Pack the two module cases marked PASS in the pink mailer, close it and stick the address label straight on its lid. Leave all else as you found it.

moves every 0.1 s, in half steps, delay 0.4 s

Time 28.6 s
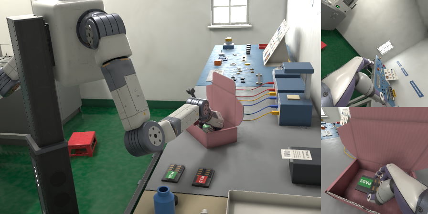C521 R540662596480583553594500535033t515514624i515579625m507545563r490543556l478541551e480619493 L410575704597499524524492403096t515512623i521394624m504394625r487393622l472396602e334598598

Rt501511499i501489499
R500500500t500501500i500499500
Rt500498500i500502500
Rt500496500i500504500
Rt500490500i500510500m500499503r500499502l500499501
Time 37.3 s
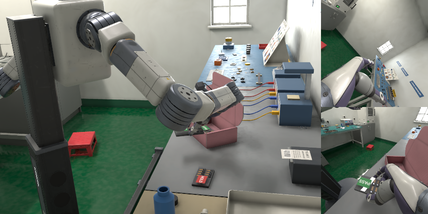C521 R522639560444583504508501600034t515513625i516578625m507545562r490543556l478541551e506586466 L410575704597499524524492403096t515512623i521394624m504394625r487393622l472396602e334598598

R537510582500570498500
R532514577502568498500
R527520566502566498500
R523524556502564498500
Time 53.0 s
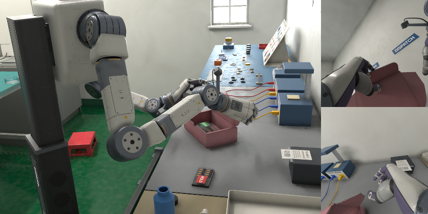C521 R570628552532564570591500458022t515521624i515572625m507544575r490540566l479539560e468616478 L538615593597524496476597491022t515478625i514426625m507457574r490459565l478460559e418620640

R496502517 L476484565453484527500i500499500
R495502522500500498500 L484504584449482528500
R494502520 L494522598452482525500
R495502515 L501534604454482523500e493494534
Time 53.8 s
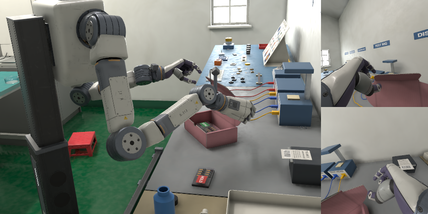C521 R569629557532564570591500458022t515521624i515572625m507544575r490540566l479539560e468618482 L530608615583555487450561439021t515478625i515428625m507457574r490460566l479461559e404624635

L527558566454482523500e535490517
L529554545456482522500e541490509
L524538523465486518500e538490506
L518524506476492514500e528490506
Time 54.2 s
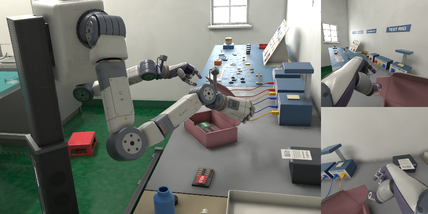C521 R569629557532564570591500458022t515521624i515572625m507544575r490540566l479539560e468618482 L534621635575562476451526417021t515478625i515428625m507457574r490460566l479461559e406622640

L508510500489496507500e515492513
L502504500497498503500e507492515
L498502502e503496512
hold
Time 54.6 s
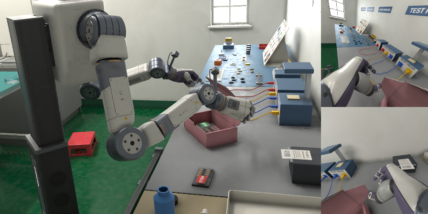C521 R569629557532564570591500458022t515521624i515572625m507544575r490540566l479539560e468618482 L538628639570564468457503410021t515478625i515428625m507457574r490460566l479461559e413620642

L502500500500500500500
hold
hold
hold
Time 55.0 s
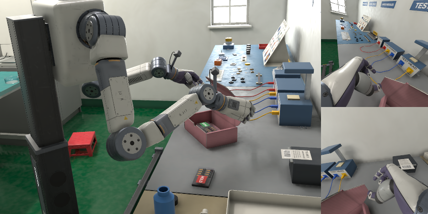C521 R569629557532564570591500458022t515521624i515572625m507544575r490540566l479539560e468618482 L538629640570564468458501409021t515478625i515428625m507457574r490460566l479461559e414620644

R498502509t500505500i500495500 L503502493t500494500i500504500
R498504517 L509504486
R495508532i500495500 L518508471t500494500i500504500e519496494
R495510540500502502500t500504500i500495500 L523510466t500495500i500505500e525492502
R494510536i500495500 L520510471e522494499
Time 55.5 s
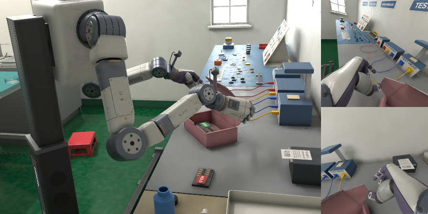C521 R569629557532564570591499458022t515521624i515572625m507544575r490540566l479539560e468618483 L538629639570564468458501409021t515478625i515428625m507457574r490460566l479461559e414620644

R496508526t500504500 L514508478i500504500e517500492
R497504513i500497499m500500499r500500499 Lt500494498i500505499e508500492
Rt501508498i501491497m500500498r500500498l500500498 Lt500500499i500502500
Rt500501500i500498500m500499500r500500499l501500500 Lt500501500
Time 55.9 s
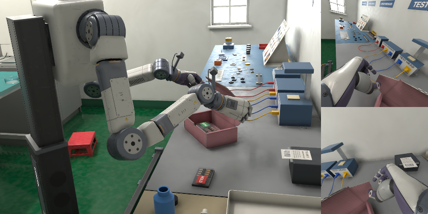C521 R568630564533564569590500457012t515528624i515565626m507544575r490540566l479539560e467621489 L542630633570564468458501409010t515470625i515434625m507457574r490460566l479461559e419619643

Rt501505499i501495499m500499499r500500499l500500499
Rt499497501i499505501m500500501r500500501l500500501
Rt499502501i500498501 Lt500496500i500505500
Rt500502501i500499501 Lt500495500
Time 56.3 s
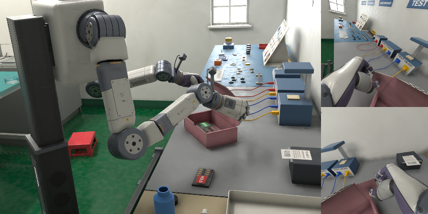C521 R567631566533564569590500457003t516533623i516558624m507544573r490540565l479539559e467622491 L543631632570564468458501409007t515468624i515437625m507457574r490460566l479461559e419619642

Rt500504500 Lt500495500i500505500
Rt500506500i501495500 Lt500495500i501505500
Lt500495500i501505500
Rt500503499i500497499 Lt500499499i500502499
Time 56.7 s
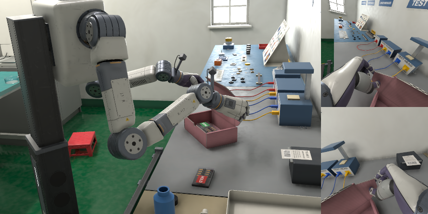C521 R567631566532564569590500457004t515533624i516560625m507544574r490540566l478539559e467622491 L543631632570564468458501409005t515468624i515439626m507457574r490460566l479461559e419619642

Rt501510496i501490496m500500498r500500498l501500498 Lt501492497i501508497m500500499r500500499l500500499
Rt502517493i503484493m500500497r500500497 Lt502485494i503515494m500500497r500500497l500500497
Rt502520492i503483492m500500497l501500497 Lt502480492i503518492
Rt503519493i503483493m500500497r500500497 L500500500500498500500m500500497r500500497
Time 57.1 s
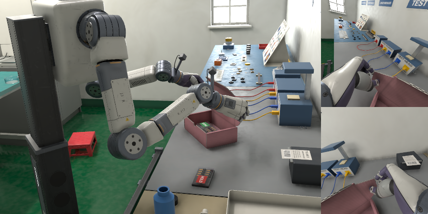C521 R567631566532564569591500457000t515536625i516557626m507544574r490540566l478539560e467621491 L543631632570564468458501409000t515464625i516443626m507457574r490460566l479461559e419619642

R498500500500502500500m500500497r500500497l501500497 L498500498500496500500t503482493m500500497r500500497l501499498
R494502499500506500500m500500497r500500497 L495500497500492500500m500500497l501499498
R485502499500514500500m500500497r500500497l500500498e471512527 L490502490500486500500i503515494m500500497r500500497l501499498e500508482
R474502502500524500500m500500497r500500497l500500498e453520548 L483504481500478500500m500500497r500500497l500500498e501506479
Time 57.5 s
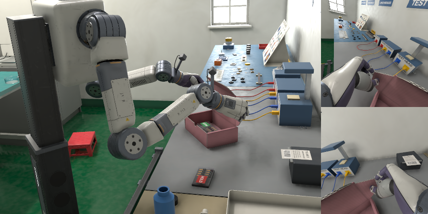C521 R567631566532564570591500458000t514539624i517553624m507544571r490540563l479539557e467622491 L543631632570564468458500409000t514461623i516447624m507456571r490460563l479460557e419619642

R465502508500530500500e446520560 L479504472500472500500e505508468
R458502516500530500500i502483492m500500497r500501498l500501498e451516554 L479502464500470500500t503485494i502517492m500500497r500499498l500500498
R458502524500526500500e466510541 L483500455500474500500
R460500532500520500500t505511496i499481491m500501497e480506531 L488498447500480500500t504489496i501518492m500500497r500499498l500499498
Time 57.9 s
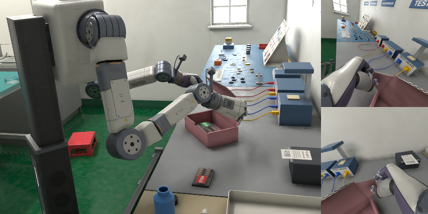C521 R566631565536564567588500452000t515540624i518554625m507544567r490540560l479539554e462624495 L542631631572564473464500407000t515460623i517446625m507456568r490460560l479459554e419620639

R462498541500514500500t506506498i492481491r499501499l500501499e497504521 L497498443498486500500t505492497i500520491m500499498r500499499
R466498547e509502512 L505498441i500520491e520500463
R474502541500502500500t513506498i503481492r500501499l500501499e515500503 L508498453500498500500t503489496r499499499e521496485
R485504532e518500498 L508498463t497486495i496522490r499499499e517494502
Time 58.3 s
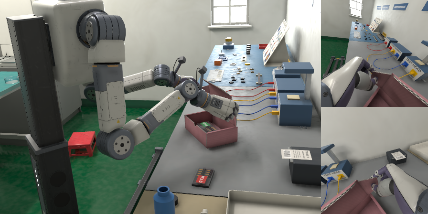C521 R559632567549565558576500435000t514549620i529553625m507544564r491540558l479540552e455626504 L538631625575564487483501402000t513454621i519444625m507456565r490459558l479459552e420622629

R492504527t505513494i501478490r500502499e519498496 L508500472t495485494i492522489r499499499e512494506
Rt494516493i492479491e521498493 Lt495483493i492520491e507496503
R492500520 L505500478
Rt497513495 Lt499486494i502523491r500499500
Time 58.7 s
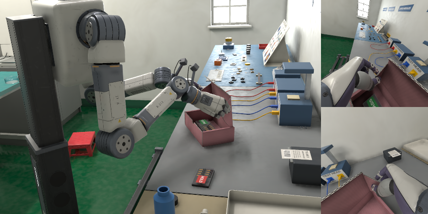C521 R554631572553565555572500431000t521541624i524559627m507545563r490541557l478541551e457626505 L537631618576565493490501401000t523461624i528443626m507455563r490458556l478459551e424622625

L503500485
hold
Lt499488495i505526490
Rt493514494i492480491e506498492
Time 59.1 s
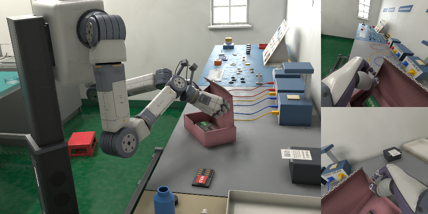C521 R553631574553565555572500430000t523543623i527558626m507545563r490543556l478541551e459626504 L538631616576565493490501400000t518458623i515439626m507455563r490458556l478459551e425622625

R493506514502494498500e509496486 L501504487499508496500t498488495
R487510513501494494500e505496478 L497508488501510494500
R478520511500494490500t500512495i505475490e490496476 L488516492504512491500t497488495
R472526513501492485500 L482522492509514488500
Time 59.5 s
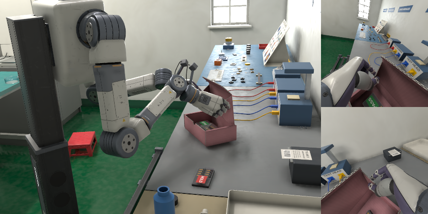C521 R553631574553565555572500430000t523543623i527558626m507545563r490543556l478541551e460626504 L538631616576565493490501401000t518458623i515438626m507455563r490457556l478459551e424622625

R468532511501488479500t499511495 L478530493512516483500
R467538510501486475500 L477536491515516478500
R471544507500484473500t497511495 L479540490517516476500
R475546506500484473500t500513494i505475490 L484542491517514478500t498486494e467502524
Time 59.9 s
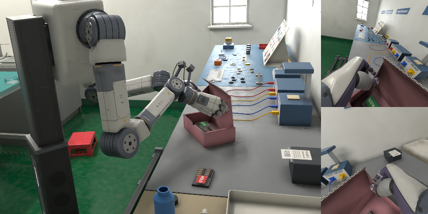C521 R551632575557561555572495431000t517544622i515560626m507545563r490543556l478541551e458625499 L536632616579561492486505401000t517458623i515440626m507455563r490457556l478459551e420623628

R481546504501484475500 L487540495516514480500
R486542503499486478500 L491536498514512482500
R492534502499488486500 L495528503509510488500
R496528499500490492500 L497520505505508495500t497485494i504523490
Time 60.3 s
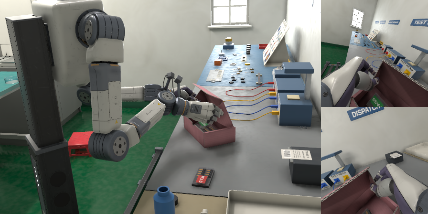C521 R545637573566548559573478436000t517544622i515561626m507545563r490543556l478541551e451623492 L530638615588547493481522404000t516459623i516441626m507455563r490457556l478459551e411624633

R500520500 L499514506
R500514502 L501510504
Li502521491
R501510504
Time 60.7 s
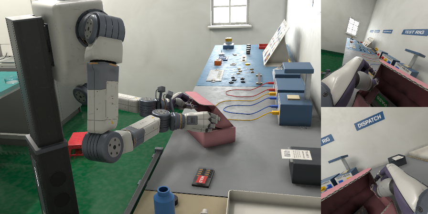C521 R544641572569539561573468439000t518544622i515560626m507545563r490543556l478541551e450621488 L528642616592539493479532407000t515460623i516442626m507455563r490457556l478459551e407624636

R501510506i504478491
hold
hold
Lt499492497i502511496
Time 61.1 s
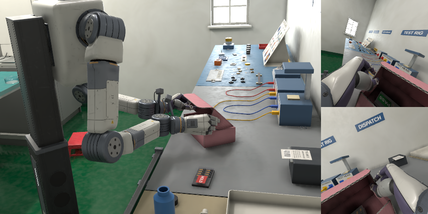C521 R544642571568538563573468440000t518543622i516559626m507545563r490543556l478541551e450621487 L528643617592539492478532408000t514460623i516443625m507455563r490457556l478459551e407624637

Lt499500500i500501500
Lt500502500i500498500
Lt500504500i500496500
Lt500511500i499490499m500500502r500501502l500501501
Lt500518501i499482499m500503504r500500504l501503503
L502502502500500500500i499484499m500501507r500501504l501502505
Li500493500m499500506r500503504
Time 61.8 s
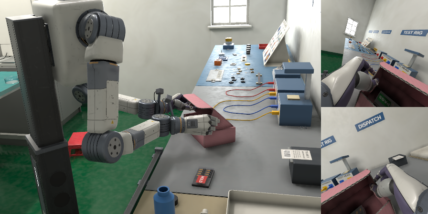C521 R544642571568538563573468440000t518543622i516559626m507545563r490543556l478541551e450621487 L528643617592539491477532408001t514463623i516439626m507455563r490457556l478459551e407623637

Lm499499506r500502504
Li500502501m500500505r500501505l500500502
L498502500t501501500m500500503
L489502498i500501500l500500502
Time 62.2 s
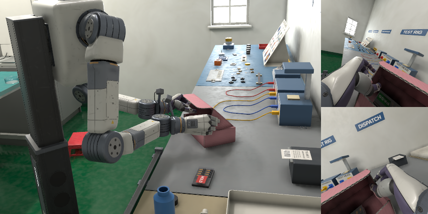C521 R544642571568538563573468440000t518543622i516559626m507545563r490543556l478541551e450621487 L528643617592539491477532408024t514479624i515423625m507457569r490459561l479461555e407623637

L475500498
L457498500l501500502
L444488507500504502500
L435474519504508507500e437486549
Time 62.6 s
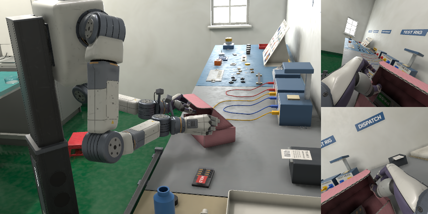C521 R544642571568538563573468440000t518543622i516559626m507545563r490543556l478541551e450621487 L527643616592539491477532408024t515480624i515425626m506457574r490460565l478461558e406624637

L444452523506518515500e444474570
L456434514510528526500e460462585
L478420495513536532500e497458587
L502416475515542538500e541456583
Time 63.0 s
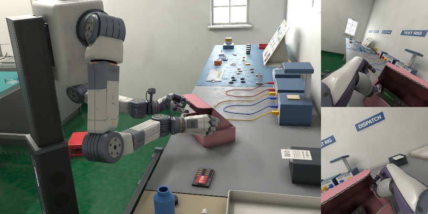C521 R544642571568538563573468440000t518543622i516559626m507545563r490543556l478541551e450621487 L516641617590541489474532409024t515480624i515425625m506457574r490460566l479461559e396623642

Rt498514494 L527422457515544540500e588456570
L548430442516546542500e625454552
L563448434516546542500e644450531
L574464430516546542500e655444512
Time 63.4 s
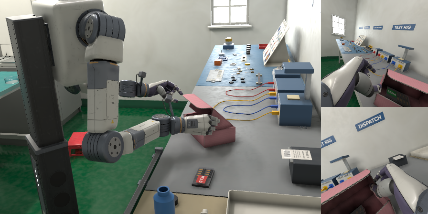C521 R544642571568538563573468440000t518543622i516559626m507545563r490543556l478541551e450621487 L511624615572563472444530423024t515480624i515425625m506457574r490460566l479461559e395615658

R501508504498496502500 L577486433515544540500e645440498
L573506442515542538500e626440486
L560518458511534530500e594450483
L541520472507524523500e560466484
